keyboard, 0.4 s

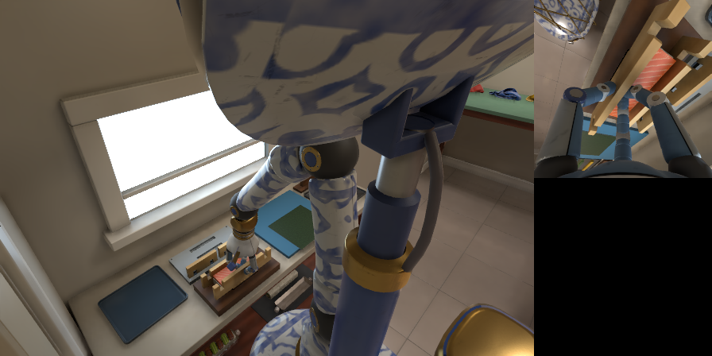R -83 718 637, -9 99 10, -70 -13 70, 6, tips 0 -20 146, 5 3 146, -6 3 146. Base. Camera 798, -1 54 84, 100 1 0

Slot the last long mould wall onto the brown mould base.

> f9 x4
